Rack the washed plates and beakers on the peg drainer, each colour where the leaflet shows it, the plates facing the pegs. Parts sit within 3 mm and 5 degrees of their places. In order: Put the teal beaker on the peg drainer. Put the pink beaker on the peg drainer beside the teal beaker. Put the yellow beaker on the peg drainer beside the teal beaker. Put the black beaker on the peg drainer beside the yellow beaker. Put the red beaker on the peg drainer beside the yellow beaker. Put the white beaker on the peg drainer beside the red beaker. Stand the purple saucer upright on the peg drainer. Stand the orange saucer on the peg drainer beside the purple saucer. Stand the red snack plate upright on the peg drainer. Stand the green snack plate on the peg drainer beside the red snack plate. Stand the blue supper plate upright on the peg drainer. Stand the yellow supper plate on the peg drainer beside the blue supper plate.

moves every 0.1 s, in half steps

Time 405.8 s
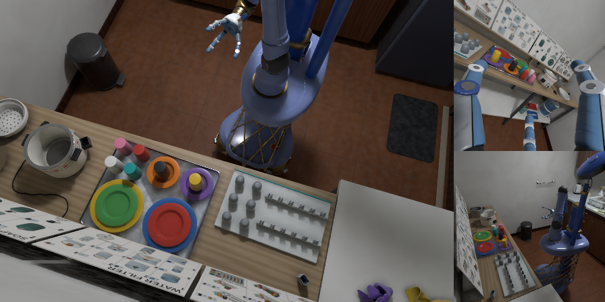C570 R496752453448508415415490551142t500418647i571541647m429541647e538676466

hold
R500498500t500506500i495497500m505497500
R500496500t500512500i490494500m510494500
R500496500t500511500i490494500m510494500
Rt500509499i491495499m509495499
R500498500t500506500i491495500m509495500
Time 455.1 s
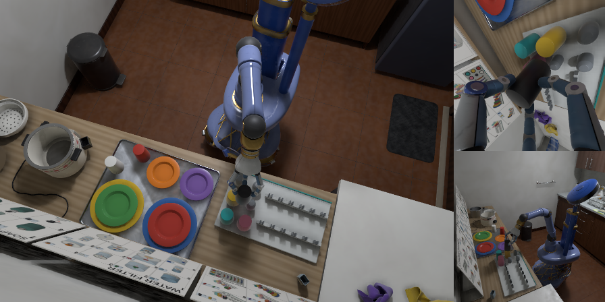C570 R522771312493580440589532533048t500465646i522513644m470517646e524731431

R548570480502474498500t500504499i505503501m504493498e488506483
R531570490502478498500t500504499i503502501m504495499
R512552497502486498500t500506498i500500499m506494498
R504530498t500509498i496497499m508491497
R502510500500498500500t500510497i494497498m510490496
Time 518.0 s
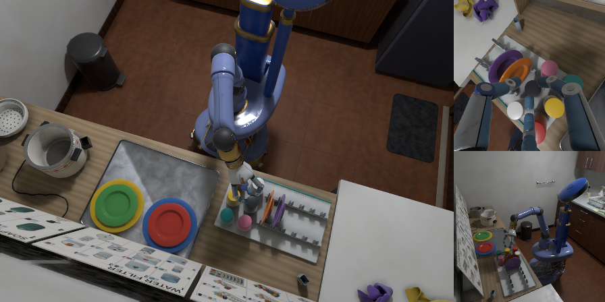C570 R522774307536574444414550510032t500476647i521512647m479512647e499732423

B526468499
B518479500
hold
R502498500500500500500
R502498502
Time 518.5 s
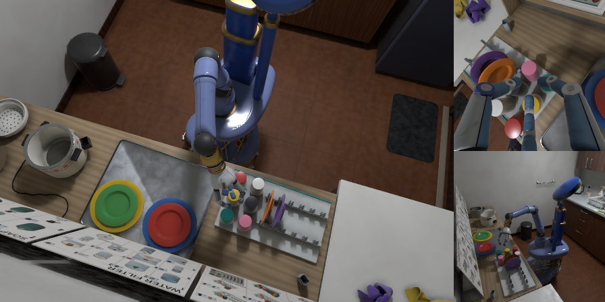C570 R511773304537574444414550510032t500476647i521512647m479512647e488732420

hold
hold
hold
R492500501499496504500
R484502500499492510500
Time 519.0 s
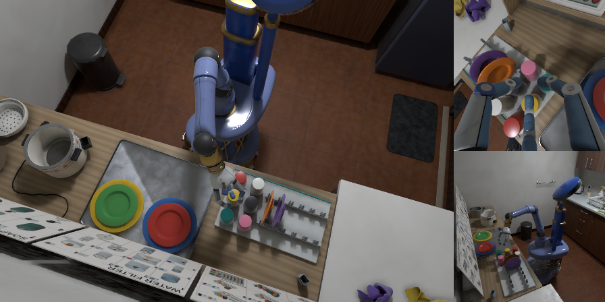C570 R509773304536574444413548508032t500476647i521512647m479512647e487732420

R474504501498486518500
R466506500497482525500
R460510501496478529500
R458512501496476531500
R458512501496476531500
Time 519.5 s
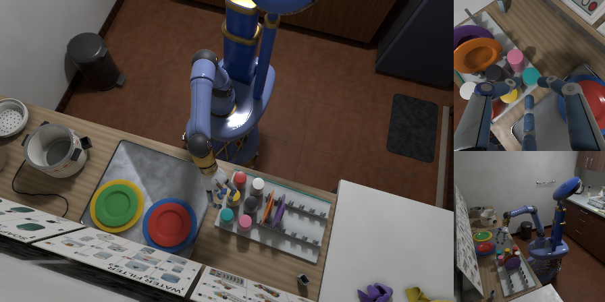C570 R500776304527581447404525489032t500476647i521512647m479512647e486733418

R458512501496478531500
R458514501496478531500
R458514501496476531500
R458514501496476531500
R458514501496476531500
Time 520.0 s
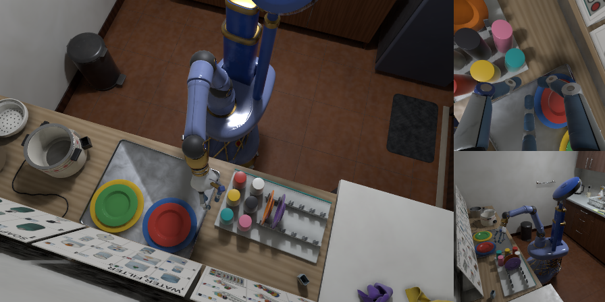C570 R488780304515584448405497467032t500476647i521512647m479512647e484733418

R458514501496478531500
R458516501496478531500
R460516503498476531500
R458514503496476531500
R458516501496478531500
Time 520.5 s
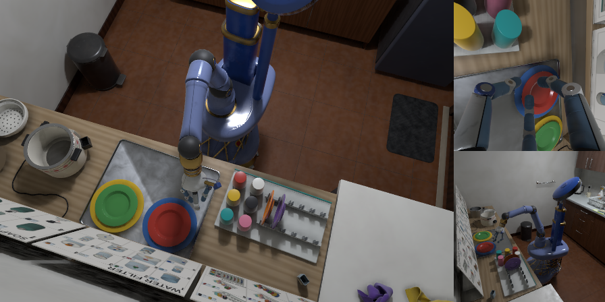C570 R476784305502585447420470449032t500476647i521512647m479512647e483733419

R458516501496478531500
R460516501496476533500
R458516503496476533500
R458516503496478531500
R458516503496478531500
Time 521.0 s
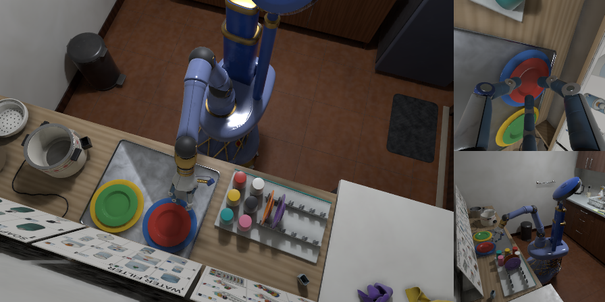C570 R464789305490581443445447435032t500476647i521512647m479512647e483733421

R458518503496476531500
R460518503496476531500
R462518503496478529500
R468516502497482525500
R476514501498486518500
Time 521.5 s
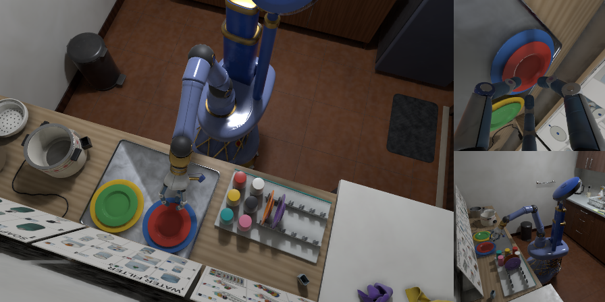C570 R454793305481576437474435429032t500476647i521512647m479512647e482732423

R486508502498492512500
R494504501
R498500500
R498500500500500500500
hold
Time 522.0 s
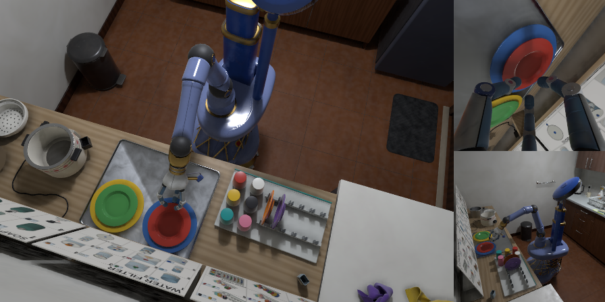C570 R453794305480574436478433429032t500476647i521512647m479512647e482732423

hold
hold
R493504473
R485512445
R476520424
R475518414
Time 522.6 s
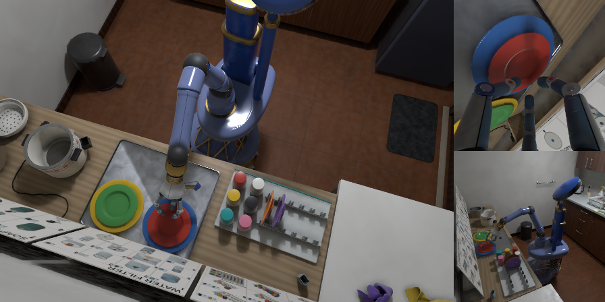C570 R450796295480575436478433429032t500476647i521512647m479512647e477736414

R473520409496500500500e458552421
R473520409
R473520409
R474520408
R476518418
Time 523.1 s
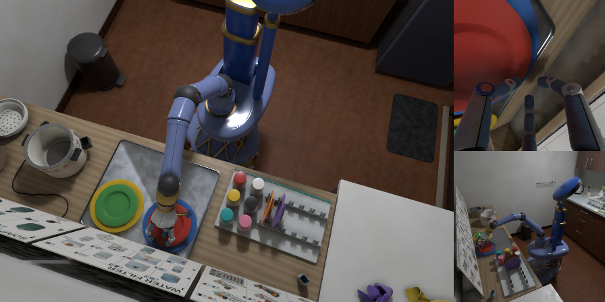C570 R443802271481574436478433429032t500476647i521512647m479512647e468754392

R480514434496498502500
R489514461
R496514486
R500510498
R500510502
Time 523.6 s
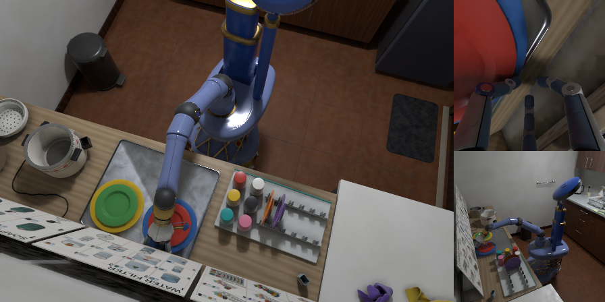C570 R440806262480573435479432430032t500476647i521512647m479512647e468763383

R504508518
R510506533
R511506539
R511508539
R514506545t500498501
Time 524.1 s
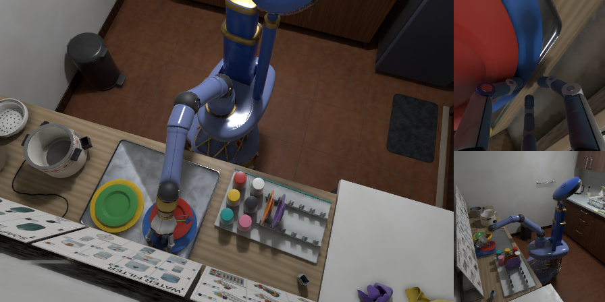C570 R442808268480573434479431430031t500478646i521512647m479512647e468755391

R514498549t500497501
R510474535
R507454521
R510458529t500500499
R516474548t500501500
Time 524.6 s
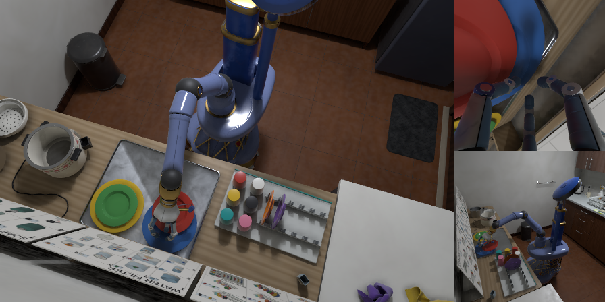C570 R445801279480573434479431430033t500475647i521512647m479512647e471746400

R521482574t500501500
R529480589
R530478597
R530480597
R530486597
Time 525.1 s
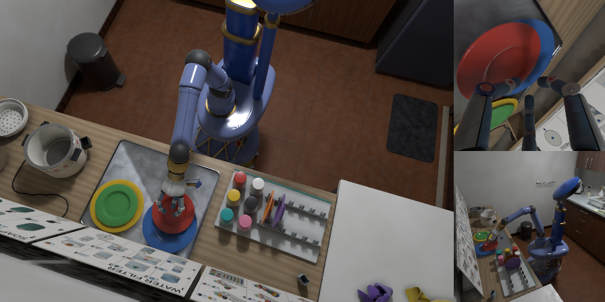C570 R452796302480572434479431431032t500476647i521512647m479512647e481733421

R532492597
R532504595
R529512585
R517510558
R508506529502500498500
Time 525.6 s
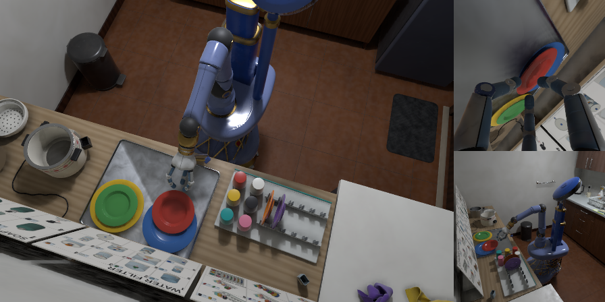C570 R459797324480572434479431431032t500476647i521512647m479512647e500728439

R503504510
hold
hold
hold
hold
R499524494488500503500
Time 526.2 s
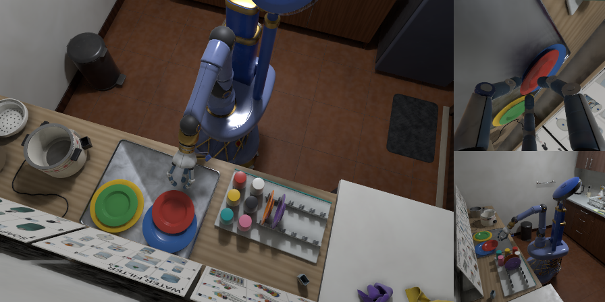C570 R460797326480573435479432430032t500476647i521512647m479512647e501728439

R496546486479500507500
R492540483483500506500
R489518477
R488508467500500502500
R487506459502502500500
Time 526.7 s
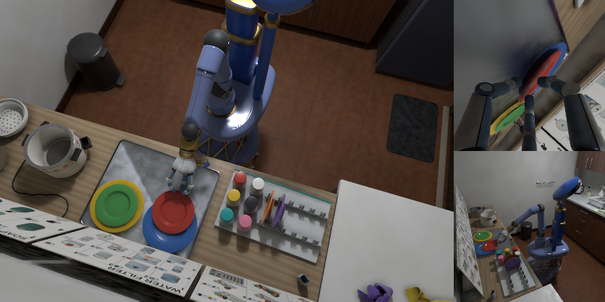C570 R458804320478565428482424437032t500476647i521512647m479512647e495728435

R486508453
R487508457502500500500t500503500i497498500m502499500
R491506473512500499500t500506500i495497500m504498500e464510472
R495502489519500494500m504498500
R498500496523500493500t500506500i495497500m504498500
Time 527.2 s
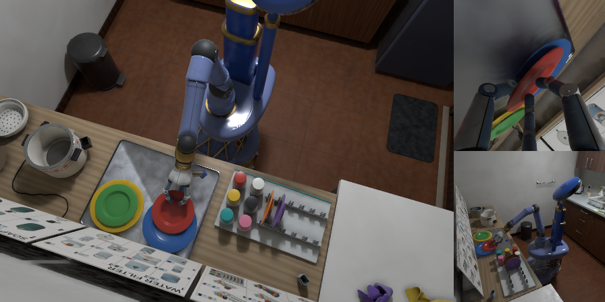C570 R455806311479572434479430431024t500481647i517510647m482510647e484731427

R501500496523500493500t500500499i495497500m504497500
R502498498513500494500t500498500i495497500m504497500
Ri495497500m505497500
Rt500499500i495497500m505498500
Ri495497500m505498500
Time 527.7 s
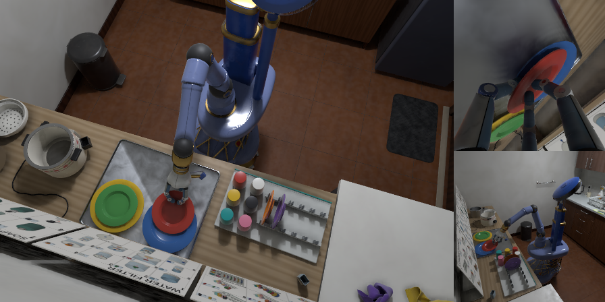C570 R455807311482579441477439424015t500480647i511506647m488507647e481732424

Ri494497500m505497500
Ri494497499m505497500
Rm505497500
Rt500502499i497498498m502499498
Rt500511496i486493491m513493491
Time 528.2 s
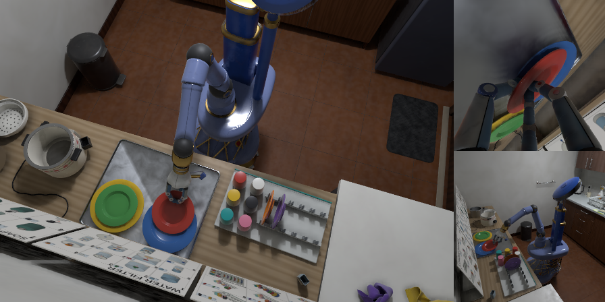C570 R455807311482579441477439424006t500481646i506502647m493504647e481732424

R500498500t500522488i473485477m526486478
R500492500t500531480i463480461m536480463
R500484500502500500500i463479460m536481463
R500468500502502498500
R500450500501504494500
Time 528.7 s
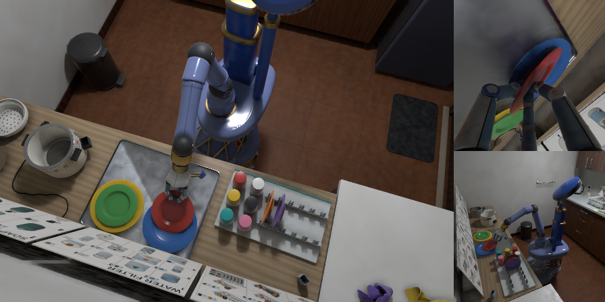C570 R455801311482579441476439425000t500488644i503501645m495501644e482732425

R502430500501508490500
R506414501502512484500
R520404501499516478500
R536402502499518476500
R559408503499518474500
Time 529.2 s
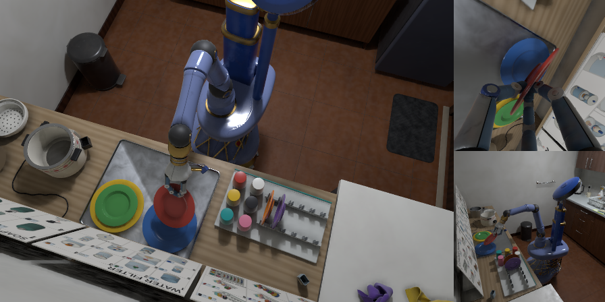C570 R460780312488582443458444428000t500488643i503501645m495501644e484731427

R575418505499520474500
R586426507499520474500
R594434507499520474500
R597440506499520474500
R599446506499520474500
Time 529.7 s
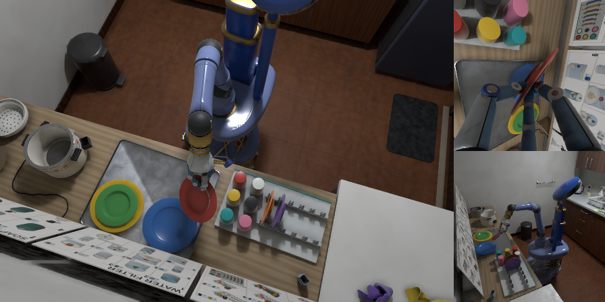C570 R485760314499583444431458440000t500488643i503501646m496501644e490730427

R601450506499518474500
R603454505499518474500
R605458503499518474500
R605460503499520474500
R605464503499520474500
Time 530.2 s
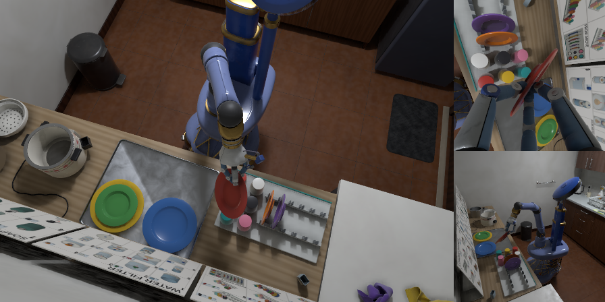C570 R514748315508582443414477455000t500488643i502501645m496501644e493730424

R607468503497518474500
R609472501497518474500
R609476499497518474500
R610482496499518474500
R610488494499520474500
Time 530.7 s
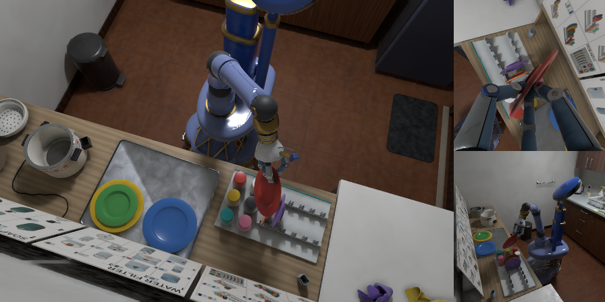C570 R544742315517578440404499471000t500488643i502501645m496501644e499733416

R610496490497520474500
R609506486497518474500
R602524479497518474500e530518466
R591542473497520474500
R566562464497520474500
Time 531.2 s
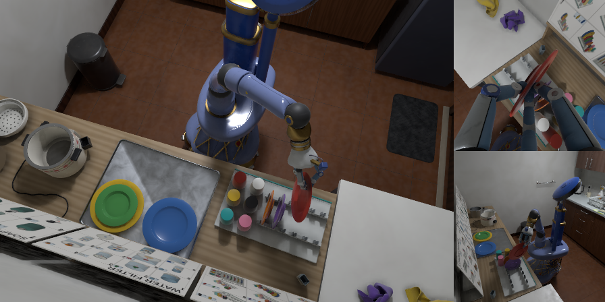C570 R571749309523572435403521489000t500488643i502501646m496501644e508737407

R543578458497518474500
R515586456497518474500
R497584460497516476500
R490566471498512482500
R487544479499508488500
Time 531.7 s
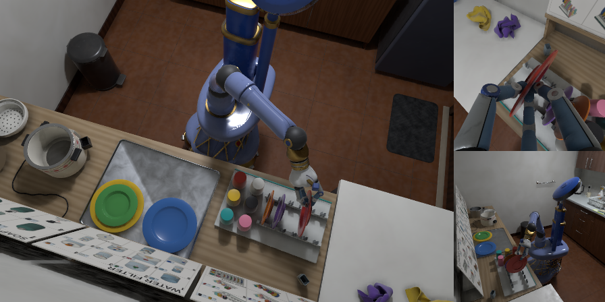C570 R575769299527567431408540502000t500488643i503501646m496501644e507738406

R491520491499504494500
R494506497
hold
hold
hold
hold
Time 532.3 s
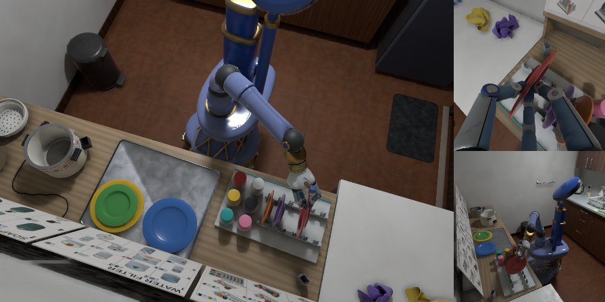C570 R574770298528566430409541503000t500488643i503501646m496501644e506738406

hold
hold
R498498500
hold
hold
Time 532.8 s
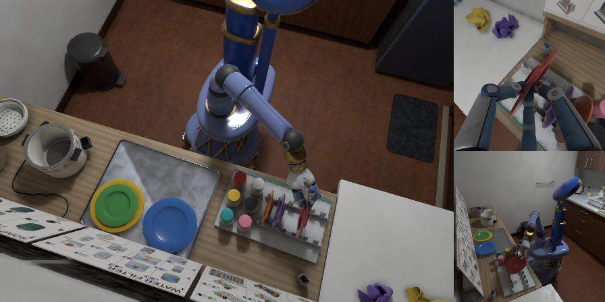C570 R573770298528566430409541503000t500488643i502501645m496501644e506738406

hold
R500500500500502500500
R502502498500504500500
R501504496500506502500
R503506496500506502500
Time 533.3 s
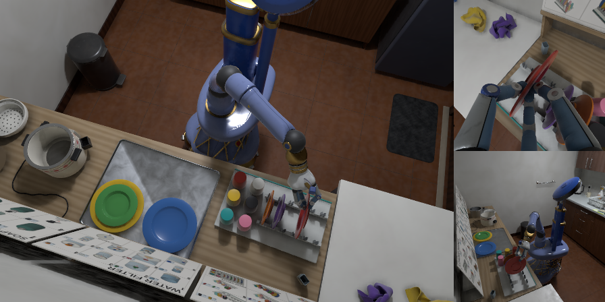C570 R574771298525567430409540506000t500488643i502501646m496501644e507738405

R503504496500506502500
R502506498
R500518500500502500500
R500530500
R500522500m533482465
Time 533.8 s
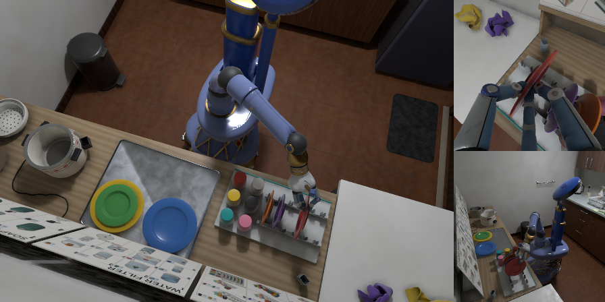C570 R574776297523567429409540508000t500488643i502501646m496501644e509739405

hold
hold
hold
hold
R498512500498500496500
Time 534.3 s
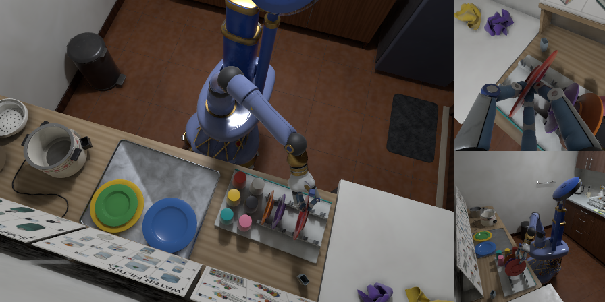C570 R574777297523567429409540508000t500488643i502501646m496501644e508738405

R496524500497500492500
R492524503497500492500
R493520505
R494512503
R498504500500500498500
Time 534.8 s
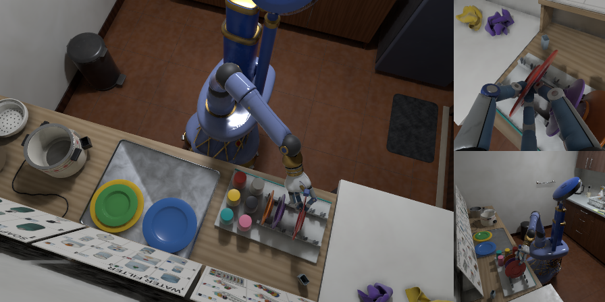C570 R573782298526564428411545507000t500488643i503501646m496501644e507737407

hold
hold
hold
R503502496500500504500
R507502495503500508500
R509502495503500508500
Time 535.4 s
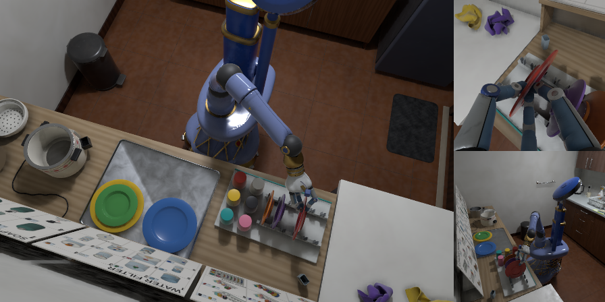C570 R574782298526565428410543507000t500488643i503501646m496501644e508738406

R509504493503500506500i465480462m533482466
Rt500519489i474485474m525487477
R503504496500500502500t500506498i494497492m506498494
R500504496500500502500t500496503i511506500m490506502
Rt500494504i512507501m489507503
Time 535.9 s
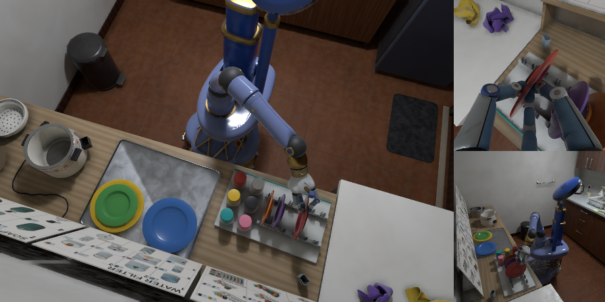C570 R575782297523567429409540508000t500487644i505503644m495503643e509739404

R498502498t500494503
Rt500495502i507504502m493504502
Rt500493500i508505501m492505501
Rt500491499i509505500m491505500
R498498502t500493499i507504500
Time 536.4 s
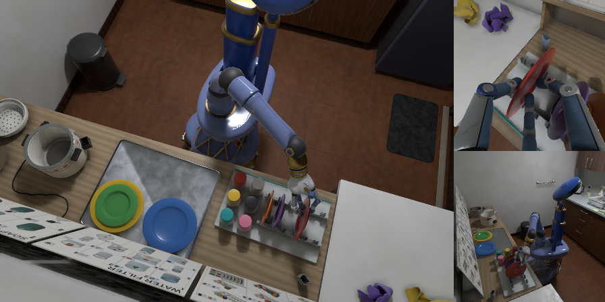C570 R575782297523567429409540508029t500477647i519511647m481511647e509739404

R496498502
hold
R498498502
R500494504
R501486508
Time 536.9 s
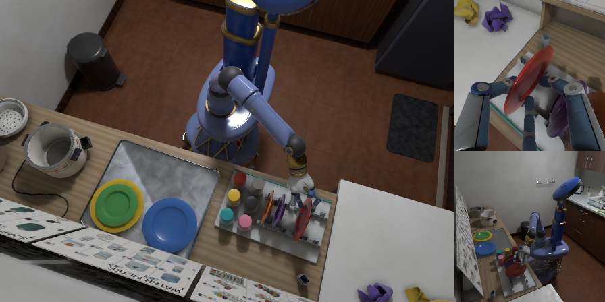C570 R574782297523567429409540508038t500473646i523513647m477513647e509738405

R506470517
R509456523t500502500i498499500m502499500
R509446525i496498499m504498499e497494510
R507446523t500512496i484491493m516491493
R504456516t500501500i499499500m501500500
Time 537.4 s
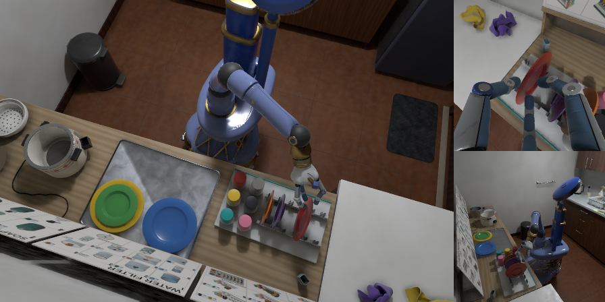C570 R576772302523567429409540508033t500475646i521512646m479512646e509737408

R505474507t500508497i490494496m510494496
R502490502t500496502i507504503m493504503
hold
Rm493504503
Rt500498501
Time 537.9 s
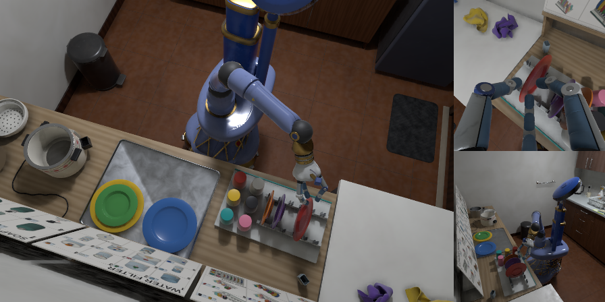C570 R577767304523567429409540508028t500477646i518511646m481511645e509737408

hold
hold
R506498503501500506500t500501500i499499500m502499500
R513498506503498512500t500508497i491495496m510494496
R519506510506498517500t500502499i498499499m502499499
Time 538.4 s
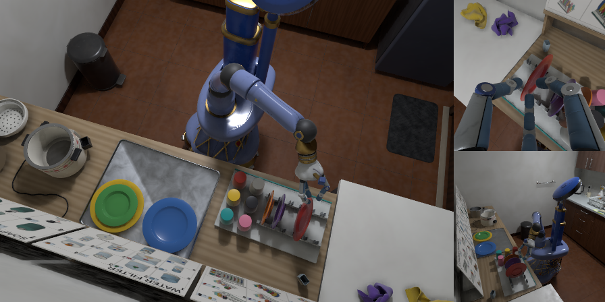C570 R578767304520569430407536508027t500478646i518511646m482510646e511738407

R522516511507498523500t500508497i491495496m510494495
R519518508504498520500t500497502i504502503m496503502
R511514505501500512500
R502508502i505503503
R500502500500500502500
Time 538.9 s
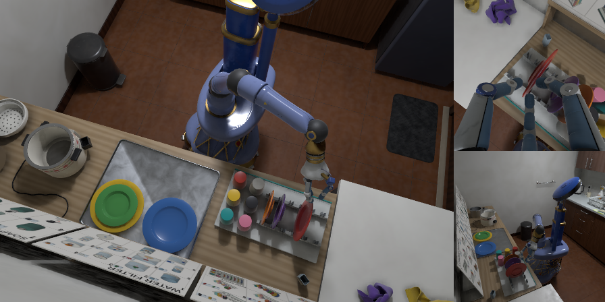C570 R582771306511573433403522508027t500478647i518511647m482511646e516741404

hold
hold
hold
R497510492
R492522485
R490528481
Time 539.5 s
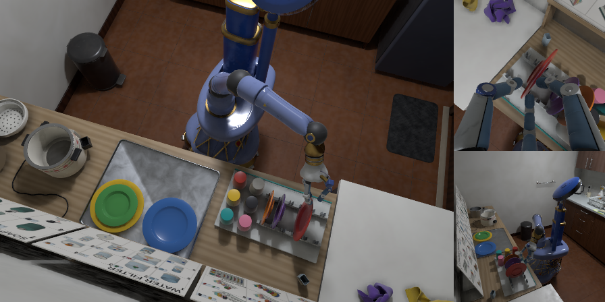C570 R581772305511573433403522508027t500478647i519511647m482511646e516741403

R490526483
R490524483
R492518485t500503500i497499500m502499500
R493510493t500505500i496497500m503497500
R494504501t500505500i496497500m504497500
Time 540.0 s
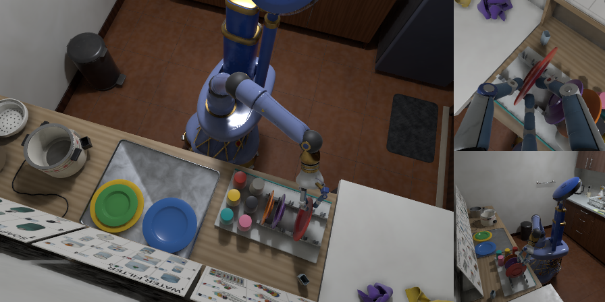C570 R578778301511573433403522508023t500481647i517510647m483510646e515742401

Rt500505500i495497500m504497500
R496498502t500505500i495497500m504498500
R494498503t500505500i495497500m504498500
R494498503t500505500i495497500m504498500
R494500503t500500499i495497499m504498500
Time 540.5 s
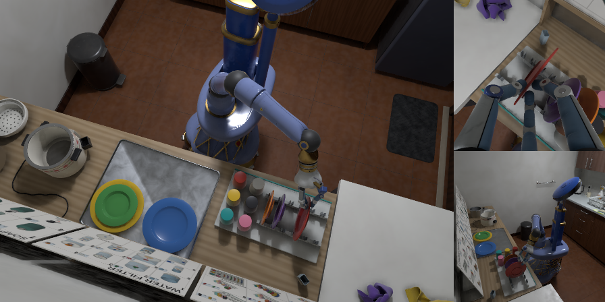C570 R577778301511573433403522508010t500487647i511507647m488507647e514741402

R494500503t500500499i494496499m504498500
Ri494496499m504497500
Rm504497500
Ri497497499m505497500
Rt500507497i491494494m508496495
Rt500520489i476485481m523487482
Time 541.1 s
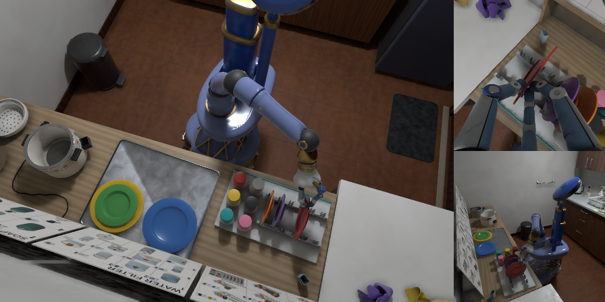C570 R576778302511573433403522508004t500485647i506504648m493504647e514741403

Rt500531479i465479464m534481465
R498498502500500498500t500533476i463478459m536480461
R495496505499500494500t500533476
R489496505497500488500
R489502505497500488500t500532477
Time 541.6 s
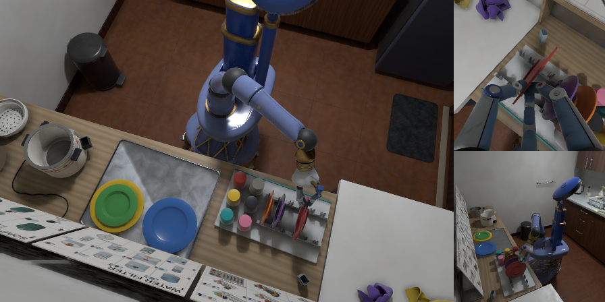C570 R575778302513572432404525509000t500487646i504504646m495503646e512739405

R491508505497498492500m535479462
hold
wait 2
R502504500
hold
hold
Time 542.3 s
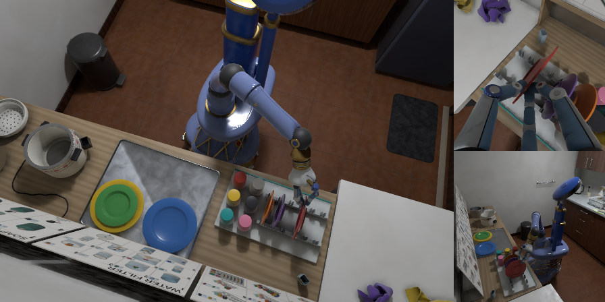C570 R574779303515571431404528508000t500487646i504504646m495503646e510738407

R508504497502500502500
R512504497502500504500
R515504494503498506500
R513502494503498506500t500525484i470482473m529483474
R510504497502498504500t500509496i489493493m511493493
